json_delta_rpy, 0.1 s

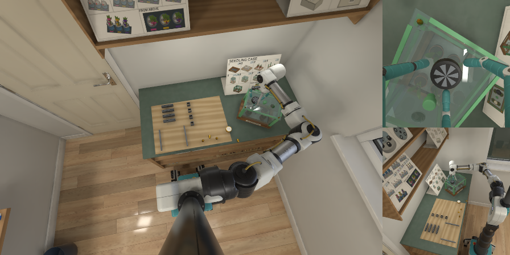R 533 -579 190, 1 -2 -100, 87 -50 2, 69, tips 0 -41 200, 37 21 200, -34 19 199. Base. Camera 30 -21 1161, 36 -5 -93, -17 -99 -1

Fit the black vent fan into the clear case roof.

{"arm": {"position": {"x": -0.6, "y": -0.3, "z": 10.9}, "grip": 0.38, "thumb": {"thumb_x": 0.0, "thumb_y": 3.4, "thumb_z": 0.0}, "index": {"index_x": -3.0, "index_y": -1.3, "index_z": 0.0}, "middle": {"middle_x": 3.4, "middle_y": -2.1, "middle_z": 0.0}}}
